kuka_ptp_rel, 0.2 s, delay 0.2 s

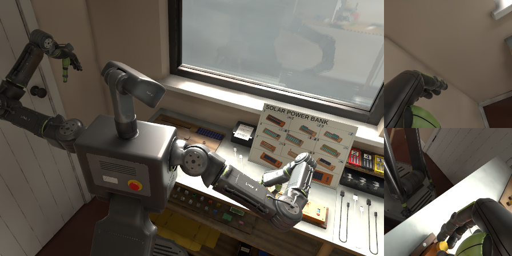R joints -37 66 36 89 107 -101 -110, 230 -499 48, -1 3 -100, -14 99 3, 8, tips 15 34 124, 24 58 126, 6 56 125, -10 40 66, -21 39 59. L joints 109 83 -66 102 89 -97 18, 402 445 395, 0 0 -100, -100 0 0, 96, tips 15 12 123, 21 -106 124, 4 -106 125, -13 -107 122, -28 -104 102. Torso joints 390. Base. Camera -596 -346 1006, 77 17 -62, 24 -97 3

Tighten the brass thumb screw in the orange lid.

R: PTP_REL {A1 -2.44, A2 -7.66, A3 6.32, A4 6.05, A5 -4.26, A6 7.22, A7 15.53}
R: GRIP(0.0)
R: SET_thumb({thumb_x 0.9, thumb_y 4.3, thumb_z -2.3})
R: SET_index({index_x -0.9, index_y -2.4, index_z -0.9})
R: SET_middle({middle_x 0.2, middle_y -2.7, middle_z -1.7})
R: SET_ring({ring_x 0.1, ring_y -0.1, ring_z -2.6})
R: SET_little({little_x 0.4, little_y 0.3, little_z -1.5})
